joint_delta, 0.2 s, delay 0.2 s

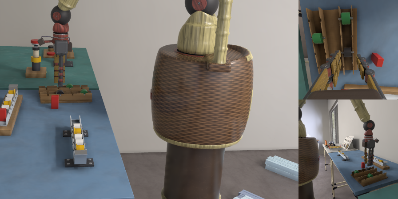R joints 15 32 36 83 0 28 149, 595 -147 94, 1 0 -100, -28 96 0, 40. Torso joints 398. Camera 228 1807 668, -1 -95 -31, -100 -1 7

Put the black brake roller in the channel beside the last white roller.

R502514501491508498490500
